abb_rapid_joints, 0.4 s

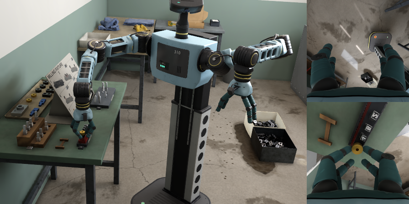R joints 88 22 -108 65 -84 72 69, 570 -140 70, 0 0 -100, -89 45 -1, 24, tips 18 -21 131, 19 19 131, -19 17 130, -19 -17 131. L joints 33 120 -25 111 -62 91 -84, 329 473 318, 0 0 -100, 0 -100 0, 112, tips 19 66 131, 19 -66 131, -19 -66 131, -19 66 131. Torso joints 760. Base. Camera 1428 949 867, -71 -57 -41, -64 76 5
T_ROB_R: MoveAbsJ [88.4,22.3,-108.4,65.4,-83.7,71.9,69.4], vmax, fine, tool0;
T_ROB_R: g_MoveTo 24.1;
T_ROB_R: Set_thumb [18.4,-21.5,131.1];
T_ROB_R: Set_index [18.6,18.8,131.1];
T_ROB_R: Set_middle [-18.6,16.5,130.4];
T_ROB_R: Set_ring [-18.6,-16.9,130.7];
T_ROB_L: MoveAbsJ [32.9,120.5,-25.3,110.8,-62.4,91.1,-84.1], vmax, fine, tool0;
T_ROB_L: g_MoveTo 111.7;
T_ROB_L: Set_thumb [18.6,66.1,131.0];
T_ROB_L: Set_index [18.6,-66.2,131.0];
T_ROB_L: Set_middle [-18.6,-66.2,131.0];
T_ROB_L: Set_ring [-18.6,66.1,131.0];
Set_torso [760.4];
Set_base [0.0,0.0,0.0];

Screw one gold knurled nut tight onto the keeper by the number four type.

T_ROB_R: MoveAbsJ [89.2,21.3,-110.0,63.8,-81.8,71.5,80.0], vmax, fine, tool0;
T_ROB_R: g_MoveTo 4.0;
T_ROB_R: Set_thumb [18.4,-0.1,122.3];
T_ROB_R: Set_index [18.6,-10.7,116.5];
T_ROB_R: Set_middle [-18.6,-11.0,116.8];
T_ROB_R: Set_ring [-18.6,11.4,116.0];
T_ROB_L: MoveAbsJ [32.8,120.5,-25.2,110.8,-62.4,91.1,-84.0], vmax, fine, tool0;
